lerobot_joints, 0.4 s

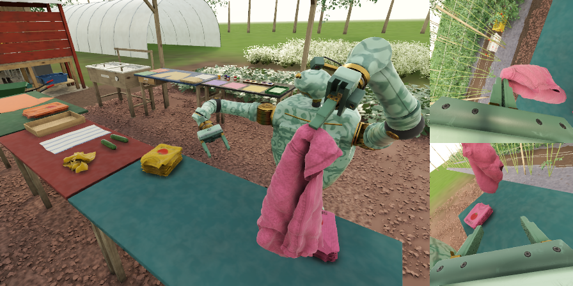R joints 99 89 -79 116 150 -58 -20, 475 -285 281, 40 78 -48, 81 -54 -20, 80. L joints 132 16 -65 52 107 -102 -22, 670 123 580, 76 -24 -61, -64 -10 -76, 2. Torso joints 261. Base. Camera 1168 217 786, -70 -53 -48, -59 81 -2
{"right_j1.pos": 98.5, "right_j2.pos": 88.5, "right_j3.pos": -79.3, "right_j4.pos": 116.0, "right_j5.pos": 150.5, "right_j6.pos": -57.8, "right_j7.pos": -19.7, "right_grip.pos": 73, "left_j1.pos": 131.7, "left_j2.pos": 16.0, "left_j3.pos": -65.4, "left_j4.pos": 52.1, "left_j5.pos": 106.8, "left_j6.pos": -101.6, "left_j7.pos": -21.7, "left_grip.pos": 2, "t1.pos": 260.5, "forward.pos": 0.0, "left.pos": 0.0, "turn_left.pos": 0.0}

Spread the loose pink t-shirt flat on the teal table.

{"right_j1.pos": 98.5, "right_j2.pos": 88.5, "right_j3.pos": -79.3, "right_j4.pos": 116.0, "right_j5.pos": 150.5, "right_j6.pos": -57.8, "right_j7.pos": -19.7, "right_grip.pos": 73, "left_j1.pos": 131.6, "left_j2.pos": 16.3, "left_j3.pos": -65.4, "left_j4.pos": 52.3, "left_j5.pos": 106.7, "left_j6.pos": -101.6, "left_j7.pos": -21.8, "left_grip.pos": 0, "t1.pos": 260.5, "forward.pos": -0.8, "left.pos": -1.0, "turn_left.pos": 0.0}
